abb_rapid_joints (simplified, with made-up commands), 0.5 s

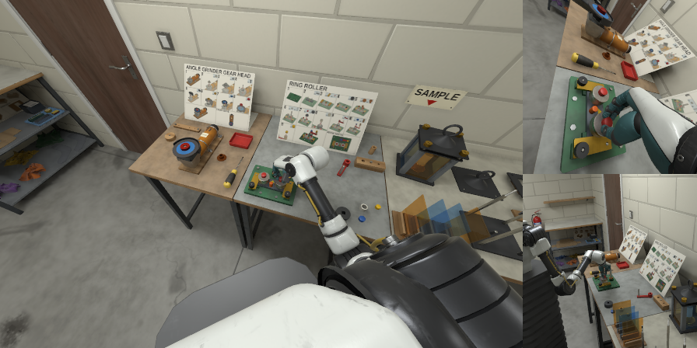R joints 4 20 112 29 -77 -11, 454 -277 85, 2 0 -100, 94 34 2, 13, tips 15 31 124, 23 57 125, 6 61 125, -10 43 56, -22 42 51. Torso joints 456. Base. Head -22 52. Camera 60 -32 701, 57 -23 -79, -38 -93 0
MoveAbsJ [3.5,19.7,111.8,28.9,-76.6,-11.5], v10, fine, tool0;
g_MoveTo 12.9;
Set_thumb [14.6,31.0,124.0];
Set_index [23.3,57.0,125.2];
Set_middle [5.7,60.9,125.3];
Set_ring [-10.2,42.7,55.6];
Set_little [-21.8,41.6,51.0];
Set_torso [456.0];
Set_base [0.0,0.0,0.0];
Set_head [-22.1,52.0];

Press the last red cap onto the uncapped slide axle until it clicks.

MoveAbsJ [3.3,19.5,111.3,28.7,-76.0,-11.8], v10, fine, tool0;
g_MoveTo 0.1;
Set_thumb [16.6,51.4,116.5];
Set_index [21.5,47.4,121.1];
Set_middle [5.7,49.3,120.1];
Set_ring [-10.4,43.0,55.2];
Set_little [-21.4,41.6,51.1];
Set_base [0.1,0.0,0.0];
